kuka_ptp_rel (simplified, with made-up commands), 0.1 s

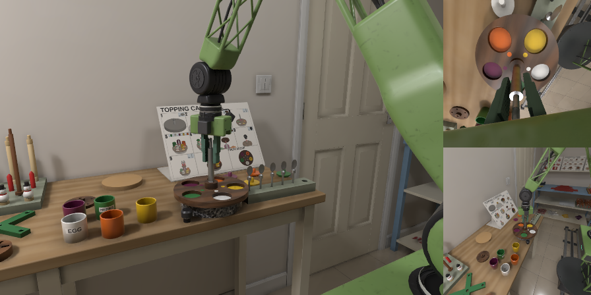R joints -16 25 124 0 30 -108, 647 170 132, 0 0 -100, -84 -55 0, 25. Torso joints 611. Base. Camera -107 529 376, 86 -45 -23, -46 -89 0

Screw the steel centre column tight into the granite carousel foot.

PTP_REL {A1 0.03, A2 -0.12, A3 0.15, A4 0.10, A5 -0.25, A6 -8.88}
